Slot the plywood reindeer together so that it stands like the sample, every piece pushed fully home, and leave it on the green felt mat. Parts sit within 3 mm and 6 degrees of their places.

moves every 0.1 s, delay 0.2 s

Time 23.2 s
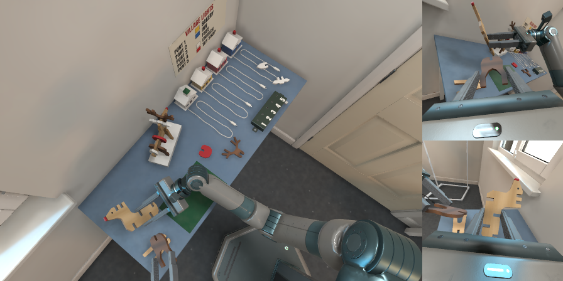C573 R434741249423543453444488582047e556741242 L456748217484533593574441533076e527742099

L489498532504498495500
L487497527
L491497516
L496498507
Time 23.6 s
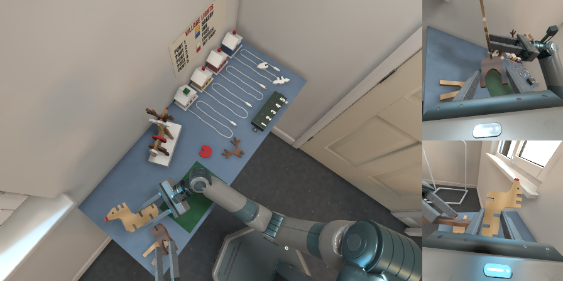C573 R435740248421540454446488583047e557742239 L455749227483526595565430530076e531744107

L500498501
hold
hold
hold
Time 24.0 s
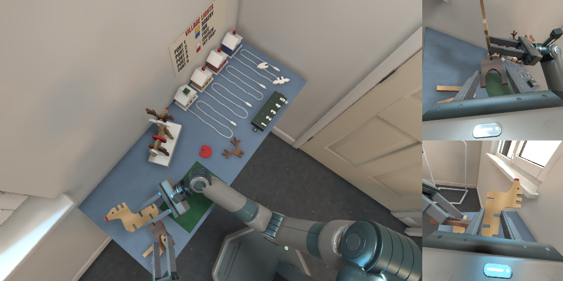C573 R435740248421540454446488583047e558742239 L453749230483526595565430531076e529744112

hold
hold
R500499499 L500499498
hold
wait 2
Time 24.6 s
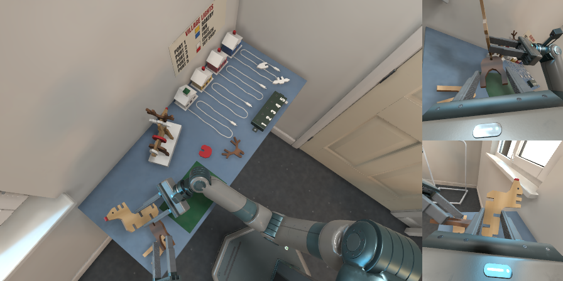C573 R434740248421540454446488583047e558742239 L453749230483526595565430531076e529744111

R501498499
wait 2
L500500502501500500500
L499500504
L497499507
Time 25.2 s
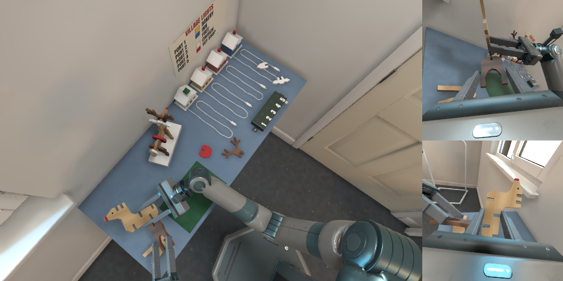C573 R434740248421540454446488583047e557742239 L453749230483526595565430531076e528744111

L495498509
L494497511
L493497512
L493497512
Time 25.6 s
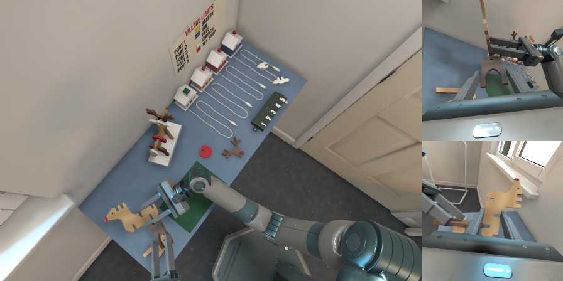C573 R434740248421540454446488583047e557742239 L452749232483525595565430530076e527744113

L493497512
L493497512
L493497512
L495498510
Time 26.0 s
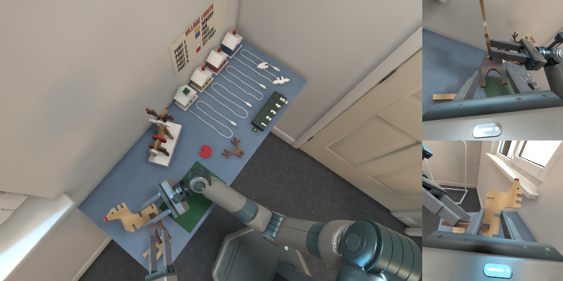C573 R434740248421540454446488583047e557742239 L449748236483525595565430530076e524744117

L496498507
L498498504
L499499503
hold
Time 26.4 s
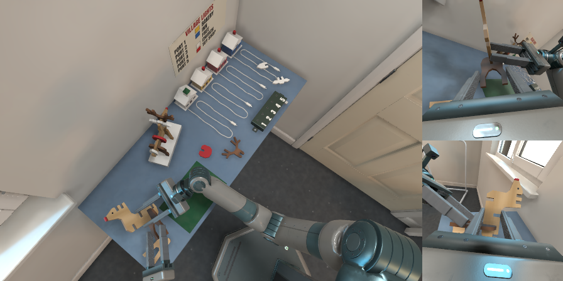C573 R434740248421540454445488583047e557742239 L447748239483525595565430530076e522744120

L500499501
hold
hold
L500499500500499499516
hold
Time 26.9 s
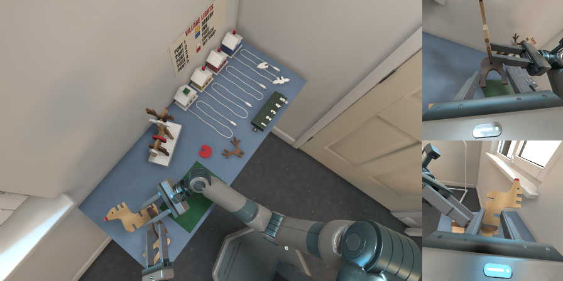C573 R434740248421540454446487583047e557742239 L446748240483525595565430530076e521744121

hold
L501499500500500500500
L503498493e503501498
L507497482
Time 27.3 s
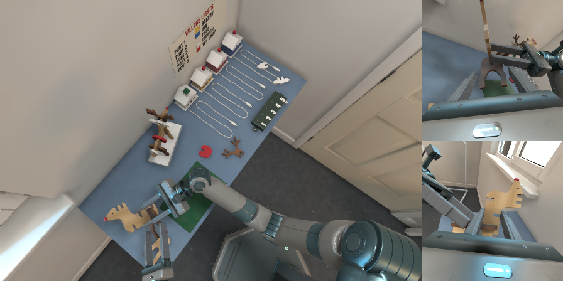C573 R434740248421540454446488583047e557742239 L446748240483525595564429530092e521744121

L511495467500501501500
L515493454500502502500
L515494454500506504494
L512496465499511508500
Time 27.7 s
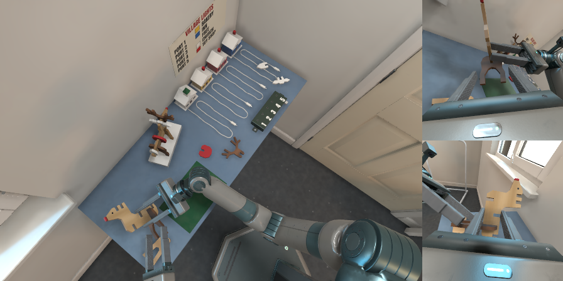C573 R434740248421540454445488583047e557742239 L448747236483526595564430530092e524744118

L507500481498516511494
L503503492497519513500
L501505498497520514495
L501505499497520514500
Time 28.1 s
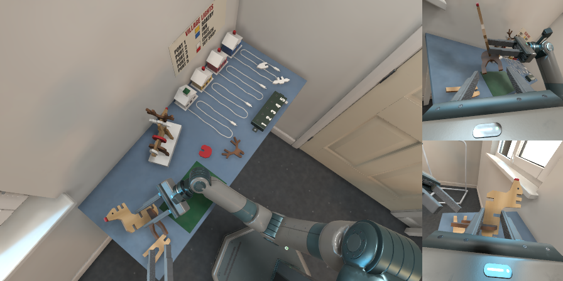C573 R434739247421540454446488583047e557742239 L452746223491526596572435524082e521743103

L501506499498520514500
L500506499498519514500e463490504
L499509499498519514500e464490507
L498510499497519514500e464489509
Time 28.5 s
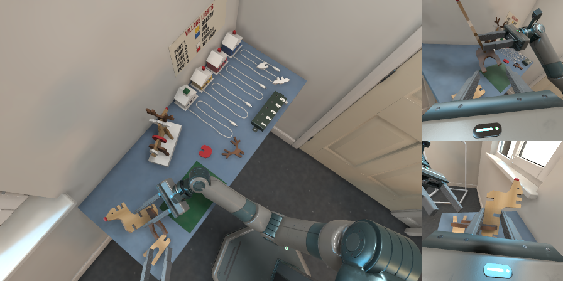C573 R434740248421540454446488583047e557742239 L452748222509529595586449508077e507739100

L498511499497519514500
L497511498497519514500
L497512498498519514500
L496513498498520514500
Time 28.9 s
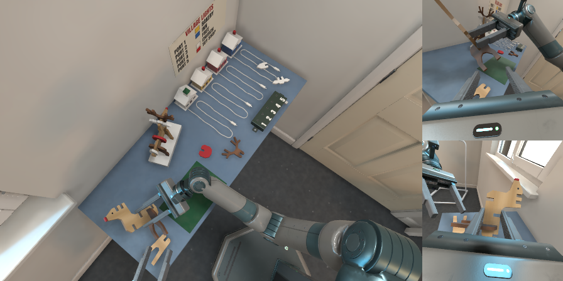C573 R434740248421540454446488583047e557742239 L451751222525534591593464489077e495736102

L496515499498520514500
L495516499497519514500
L495517499497519514500
L494517498497518514500
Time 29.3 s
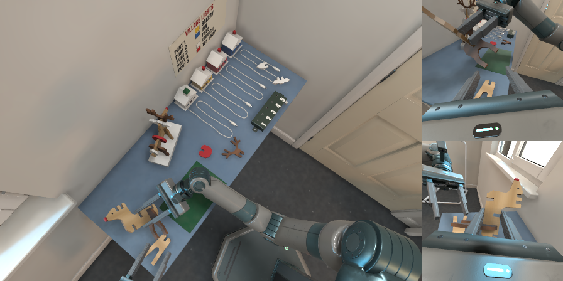C573 R434740247421540454446488583047e557742239 L449756221539541583592479468077e484731106

L494516498498518513500
L495515498498516512500
L496512499498513510500
L496510499498510508500
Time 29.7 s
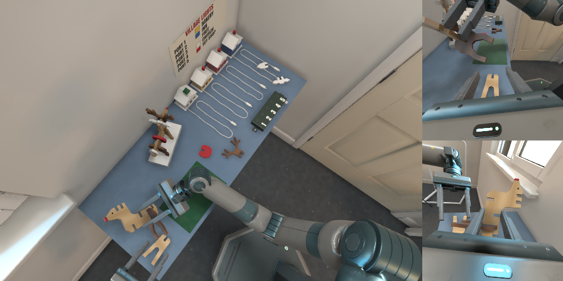C573 R434740248421540454446488583047e557742239 L447762221548550572585492448077e474726112

L498506499499507506500
L499503499
hold
hold
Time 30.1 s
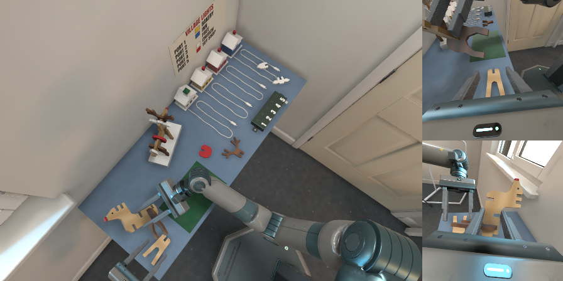C573 R434740248421540454446488583047e557742239 L445766221552556564578499437077e469723116

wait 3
R501499500 L501499501
hold
hold
L506508506500500500494
L511517511499500500491
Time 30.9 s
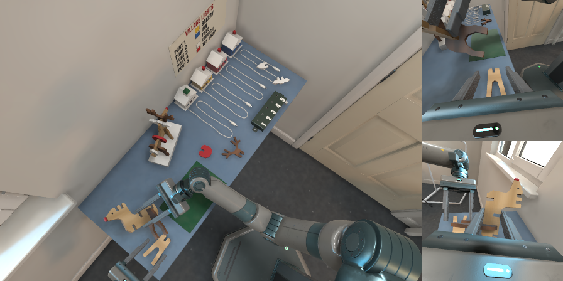C573 R434740248421540454446488583047e557742239 L445767221552557563577500436077e469723116

L514523514e509507518
L513523514
L511519511
L509515508
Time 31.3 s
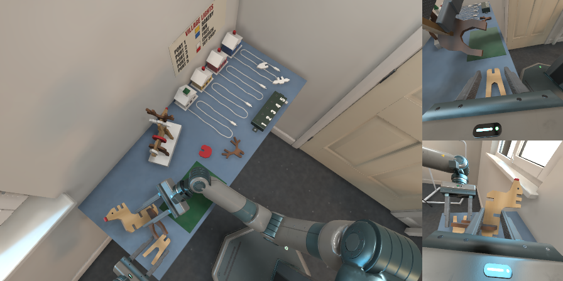C573 R434740248421540454446488583047e557742239 L448772224552558563577500436068e471724119

L506509504
L503504502500500500497
hold
L501499500500500500460
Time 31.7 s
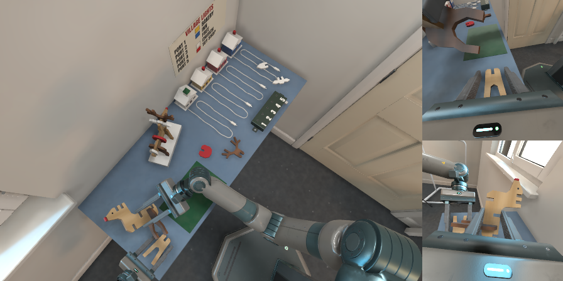C573 R434740248421540454446488583047e557742239 L451777227552558563577500436068e473726123

L501499500500500500460
L501499500500500500490
L501499500500500500490
L501499500500500501490
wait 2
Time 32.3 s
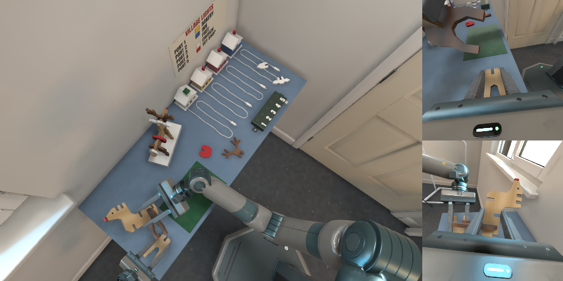C573 R434740248421540454446488583047e558742239 L451778227553557563577499436045e473726123

hold
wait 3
R510498506500501499500 L501487499500500499500
R519497512501503497500 L501474500500499499500
R531498520502504494500 L503461501500496496500
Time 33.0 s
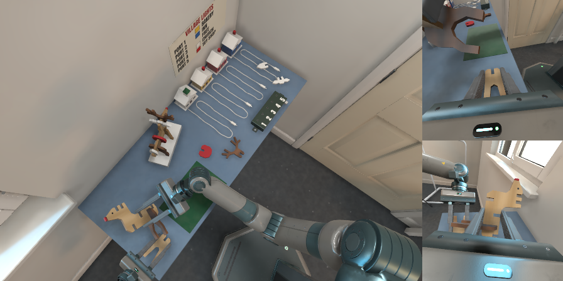C573 R434740248421540454446488583047e558742239 L451778227552558563577500436045e473726123

R537500524502505493500 L506457502500492492500
R538503525502505493500 L508461503501487487500
R536506524502505493500 L508468504501484485500e516511489
R530507519502504494500 L508474504501483483500
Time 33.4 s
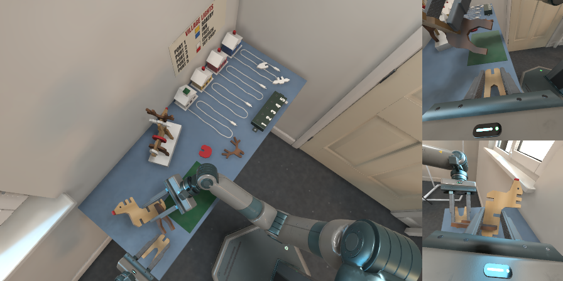C573 R442739253421545458448489585047e563743241 L451767228552556565580497439045e473725120

R523507515501503495500 L508477504500483483500
R515504509 L508478504500483483500
R507502504 L507478505500482484500
L506480505500482484500
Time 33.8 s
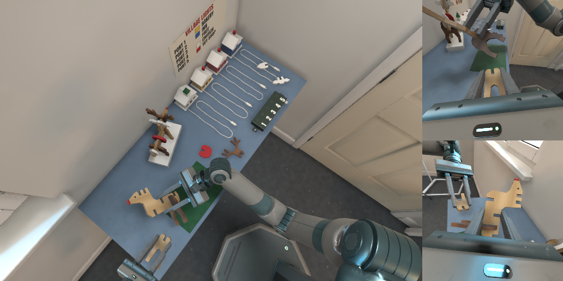C573 R453742261423551463452491587047e570743244 L454758229548547574588481456045e478729115

L506481505500482484500
L505482504501483484500
L505483505501483484500
L505484505501483484500e528512497
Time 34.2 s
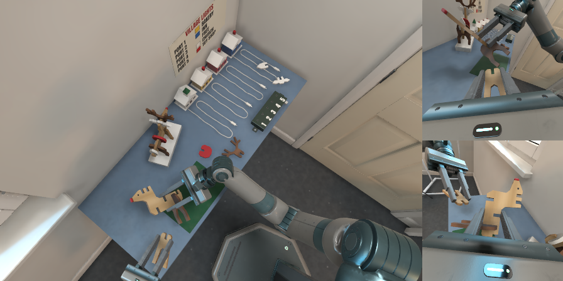C573 R455743262423552463453492588047e571743245 L456751231539539583590464475045e486733111

L505484505500482483500e529512499
L504485505500482483500e530511500
L503486505500482484500e529510501
L502488505500482484500
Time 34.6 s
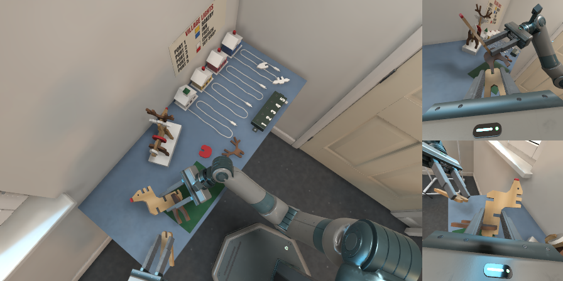C573 R455743262423552463453492588047e571743245 L457745233528532590584447493045e495737110

L502489506500482484500
L501489506500483484500
L500489509500484485500
L494490518500487488500
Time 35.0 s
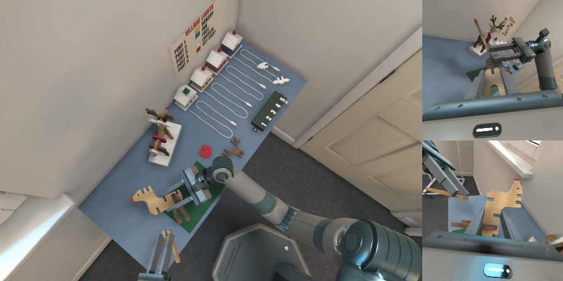C573 R455743262423552463453492588047e571743245 L458741234514529595572431510045e505740110

L489491527500490492500
L486494531500494495500
L487496527
L491497517
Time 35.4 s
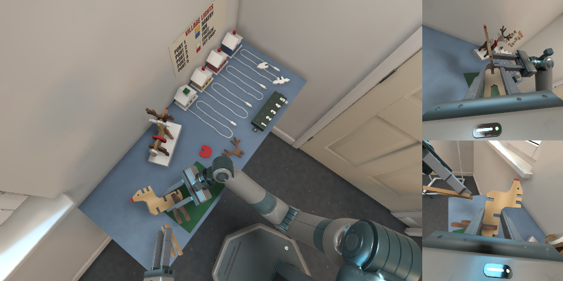C573 R455743262423552463453492588047e571743245 L456738240503527596558421520045e512742116

hold
hold
L501498499
hold
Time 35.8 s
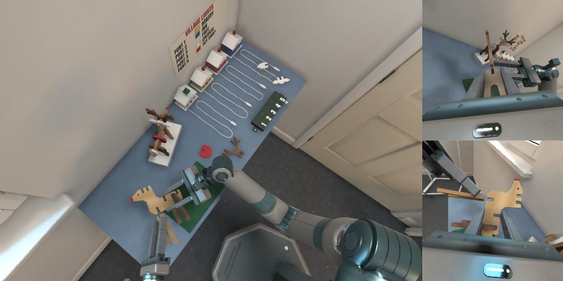C573 R455743262423552463453492588047e571743245 L452737247501527596556420522045e509742123

hold
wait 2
L500499498
hold
hold
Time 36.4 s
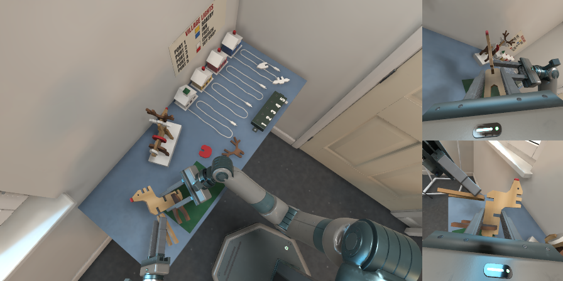C573 R455743262423552463453492588047e571743245 L452737247501527596556420522045e509742124

hold
L500499501
L499499503
L497499507501501500500
L495499510
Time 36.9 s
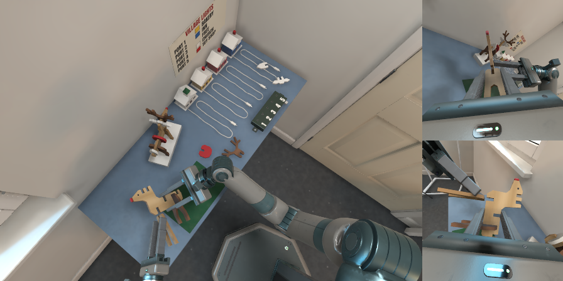C573 R455743262423552463453492588047e571743245 L452737247501527596556420522045e509742123

L494498511
L494498512
L494497512
L494498512
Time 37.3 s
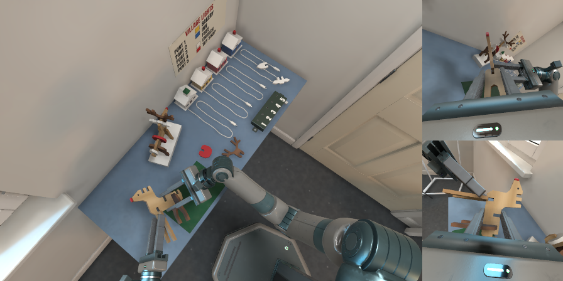C573 R455743262423552463453492588047e571743245 L451737250502526596556420521045e507741126

L494497512
L494498511
L495498509
L497498506
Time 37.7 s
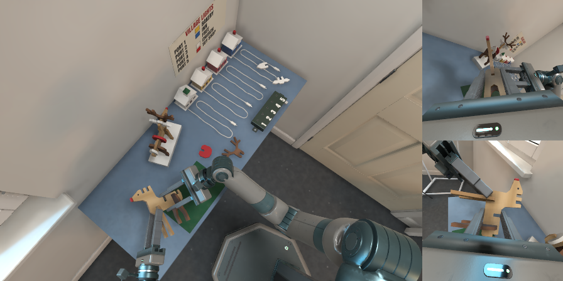C573 R455743262423552463453492588047e571743245 L448737255502526596556420521045e504740130

L498498504
L499499502
L499499501
hold
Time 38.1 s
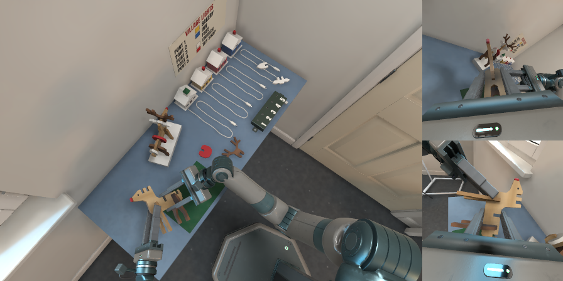C573 R455743262423552463453492588047e571743245 L447736257502527596556420521045e502739133

L500499500500499501500
hold
hold
hold
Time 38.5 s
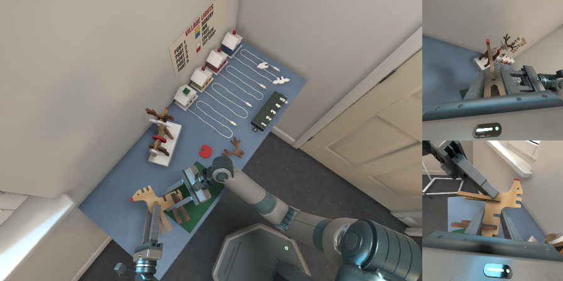C573 R455743262423552464453492588047e571743244 L446736258502527596556420521045e502739133

L500499500500500500517
hold
hold
hold
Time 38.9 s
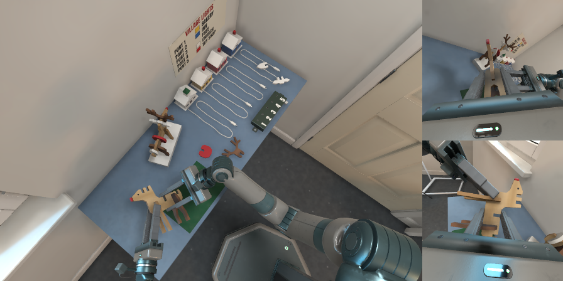C573 R455743262423552464453492588047e571743244 L446737258501527596556420521056e502739133

L502498493e503501498
L504496482e505503490
R501499500502499499500 L505494469
R500499501505497498500 L505492458
